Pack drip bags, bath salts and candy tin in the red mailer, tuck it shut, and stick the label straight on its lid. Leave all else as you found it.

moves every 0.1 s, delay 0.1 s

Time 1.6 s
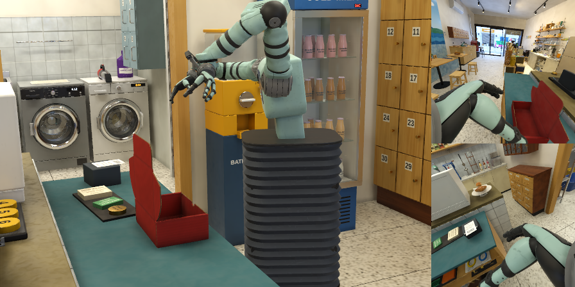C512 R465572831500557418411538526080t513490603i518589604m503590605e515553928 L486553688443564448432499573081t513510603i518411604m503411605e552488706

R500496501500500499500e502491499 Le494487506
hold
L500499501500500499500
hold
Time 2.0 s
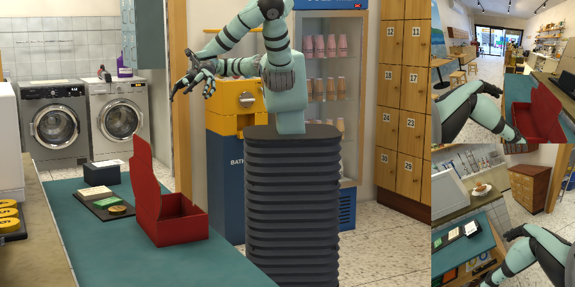C512 R465571831501557418412539526080t513490603i518589604m503590605e516550927 L486553688444564448432500573081t513510603i518411604m503411605e550485707

hold
hold
L502500501502500500500
L502507503506500500500
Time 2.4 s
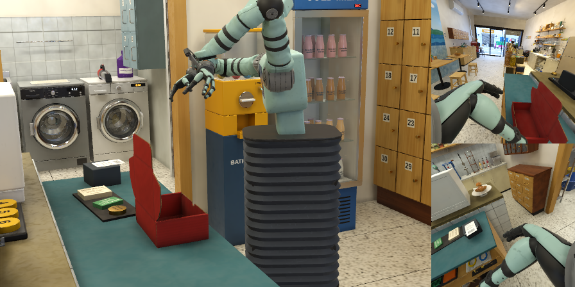C512 R465571831500557418412539526080t513490603i518589604m503590605e516550927 L486553688444565449432499573081t513510603i518411604m503411605e550485707

L501515507511500501500e499506492
L501523512516499501500e498507491
L502530518522498500500e498511486
L502535526528498501500e499516481
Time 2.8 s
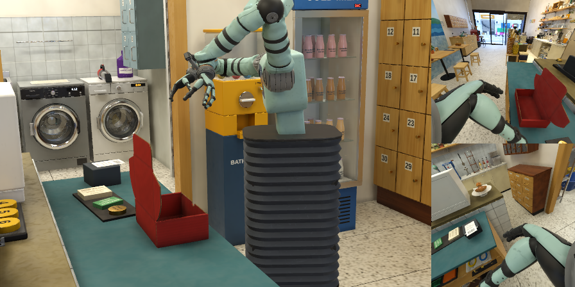C512 R465571831500557418412539526080t513490603i518589604m503590605e516550927 L485564694444575464431481570081t513510603i518411604m503410605e549489702

L502537535534496502500e499520478
L501537545540493503500e499524475
L499532555545490504500e499528474
L497523563549487504500e501533472
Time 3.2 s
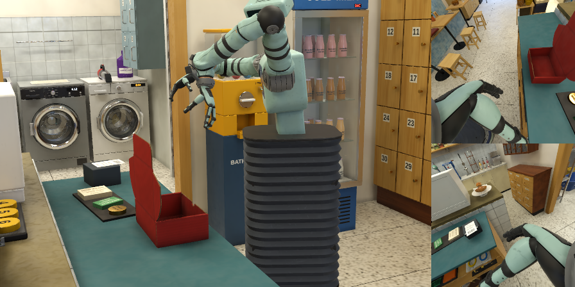C512 R465571831500557418412539526080t513490603i518589604m503590605e516550927 L485580714441580504427444540081t513510603i518411604m503410605e549498692

L494511569553482505500e502538472
R501498500 L488496569557477504500e503542472
L482480563559472502500e504548473
L476467550560467499500e505551476
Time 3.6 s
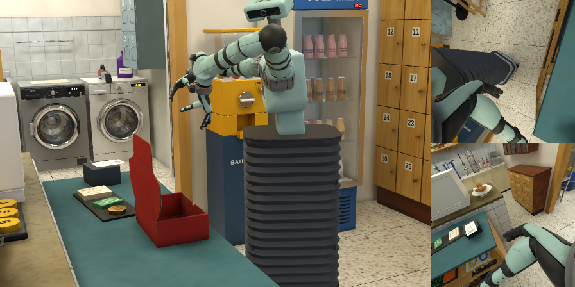C512 R465571831500557418412539526080t513490603i518589604m503590605e516550927 L478579744427556538432438461081t513510603i518411604m503410605e550515681

L469458534561463495500e506555479
L464455514561460490500e506559483
L463460493560459486500e509560487
L464471474558459481500e511560491
